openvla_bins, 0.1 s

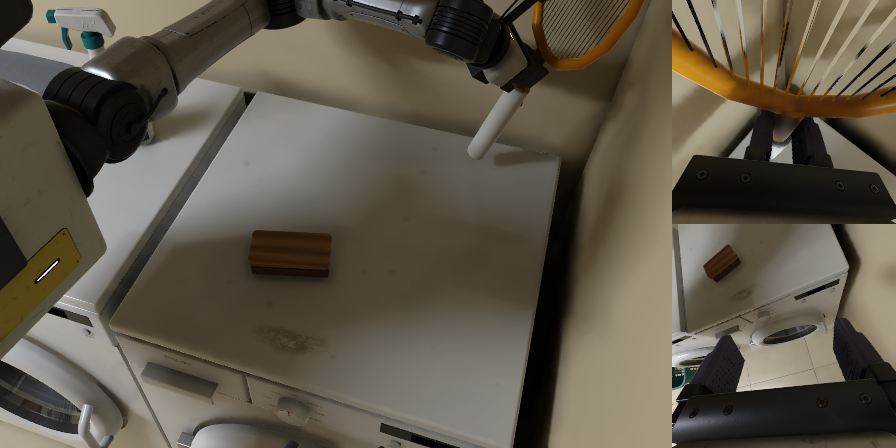R -1 236 577, 26 -15 95, 88 44 -17, 94. L 291 -233 996, 74 16 66, 25 84 -48, 21. Base. Camera 846, 0 -64 -77

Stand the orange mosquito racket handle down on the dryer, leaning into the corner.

128 128 128 128 128 128 255 135 128 129 121 128 116 1 128 128 128
